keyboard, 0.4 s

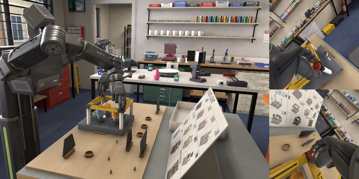R -54 318 884, -1 100 0, 27 0 -96, 14, tips 9 27 103, 21 55 105, 4 53 104, -9 36 47, -18 35 43. L -171 315 1093, 0 100 0, 26 0 97, 33, tips 13 -17 104, 20 -62 105, 5 -63 105, -9 -34 55, -18 -33 50. Base. Camera 476, 1 26 97, 100 -3 0

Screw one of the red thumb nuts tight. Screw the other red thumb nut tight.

R> x14 thumb 1 -1 0 middle 1 1 0 L> d1 s1
